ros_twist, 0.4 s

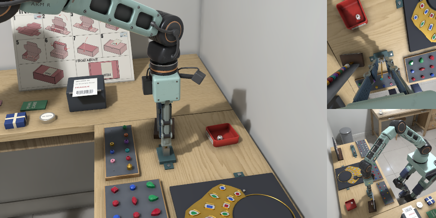R 595 59 73, -1 -1 -100, -11 -99 1, 26. Base. Camera 404 -637 594, 22 82 -52, 96 -27 -2

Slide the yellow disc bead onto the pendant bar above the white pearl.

twist: {linear: {x: 0.001, y: -0.003, z: 0.018}, angular: {x: 0.00, y: 0.00, z: 0.00}}
gripper: {position: 0.026}
cmd_vel: {linear: {x: 0.000, y: 0.000}, angular: {z: 0.000}}
